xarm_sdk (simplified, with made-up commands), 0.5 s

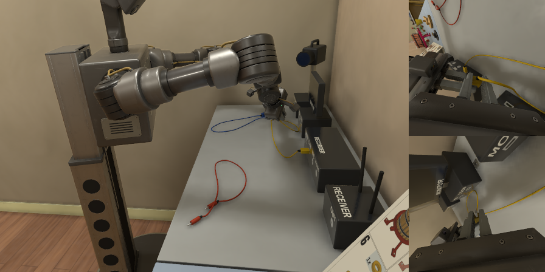R 620 -15 962, 46 54 -71, -45 -54 -71, 11. L 607 5 958, -1 -79 -61, 46 54 -71, 20. Base. Camera 239 -1078 1391, 6 91 -41, 99 -10 -7
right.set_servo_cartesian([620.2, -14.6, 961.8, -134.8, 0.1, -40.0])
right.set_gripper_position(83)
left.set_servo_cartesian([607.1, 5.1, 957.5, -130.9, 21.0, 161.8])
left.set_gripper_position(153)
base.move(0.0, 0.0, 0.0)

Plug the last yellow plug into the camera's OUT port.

right.set_servo_cartesian([619.4, -14.2, 961.6, -134.9, 0.0, -40.1])
right.set_gripper_position(207)
left.set_servo_cartesian([606.8, 4.6, 958.2, -130.8, 21.0, 161.8])
left.set_gripper_position(0)
